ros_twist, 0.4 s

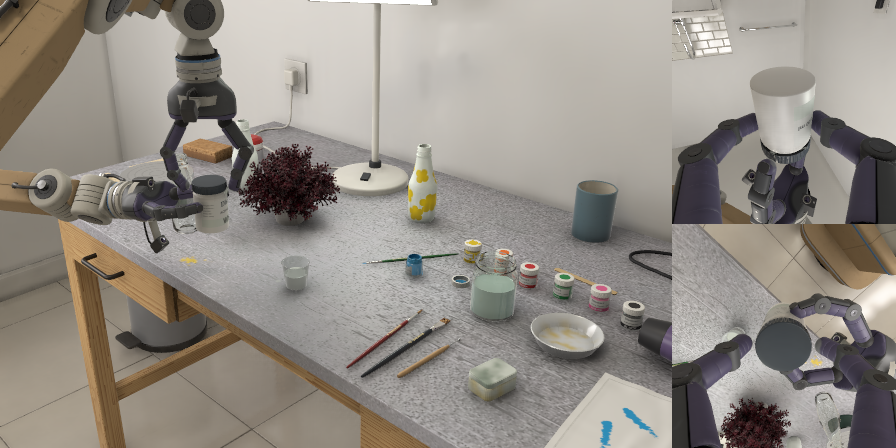R 464 -131 217, 0 0 -100, -66 75 0, 56, tips 0 -36 146, 0 36 147. L 462 -124 185, 26 -95 19, 96 27 1, 40, tips 0 29 145, 0 -27 146. Camera -81 -949 589, 63 65 -42, 71 -70 -1

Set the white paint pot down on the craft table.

right_twist: {linear: {x: 0.000, y: 0.000, z: 0.000}, angular: {x: 0.00, y: 0.00, z: 0.00}}
right_gripper: {position: 0.047}
right_thumb: {thumb_x: 0.000, thumb_y: 0.013, thumb_z: 0.000}
right_index: {index_x: 0.000, index_y: -0.013, index_z: 0.000}
left_twist: {linear: {x: 0.000, y: 0.000, z: 0.000}, angular: {x: 0.00, y: 0.00, z: 0.00}}
left_gripper: {position: 0.025}
left_thumb: {thumb_x: 0.000, thumb_y: 0.000, thumb_z: 0.000}
left_index: {index_x: 0.000, index_y: 0.000, index_z: 0.000}
